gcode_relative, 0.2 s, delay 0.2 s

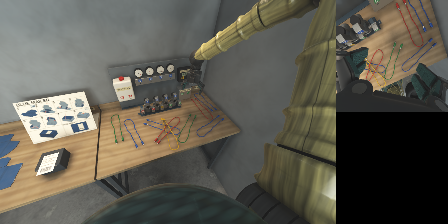R 756 -393 287, 7 -4 -100, -68 -73 -1, 112. Base. Head -17 44. Camera 129 -25 760, 69 -21 -69, -29 -96 0

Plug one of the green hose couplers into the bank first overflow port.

G91 G1 X-0.3 Y-0.5 Z-0.3 A0.0 B-0.2 C-0.1 S111.9
